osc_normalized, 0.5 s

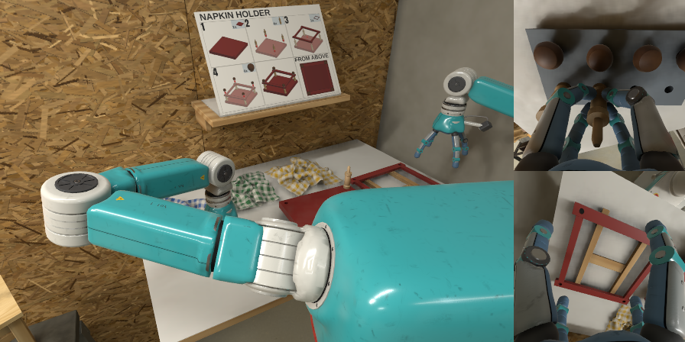R 537 -268 160, 0 1 -100, -1 100 1, 126, tips 0 -73 123, 72 0 123, 0 72 123, -72 0 123. L 318 388 52, -2 0 -100, 69 -72 -2, 15, tips 0 13 122, 14 0 123, 0 -15 123, -14 0 122. Base. Camera -308 307 603, 87 -2 -49, -4 -100 -4

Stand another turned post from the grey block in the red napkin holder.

[0.000, 0.000, 0.000, 0.000, 0.000, 0.000, -1.00, 0.000, 0.000, 0.000, 0.000, 0.000, 0.000, 0.000, 0.000, 0.000, 0.000, 0.000, 0.000, 0.000, -0.004, 0.023, 0.000, 0.000, 0.000, 1.00, 0.000, -0.024, -0.029, -0.026, 0.000, -0.044, 0.000, 0.024, -0.047, 0.020, 0.000, -0.045, 0.000, 0.000, 0.000]
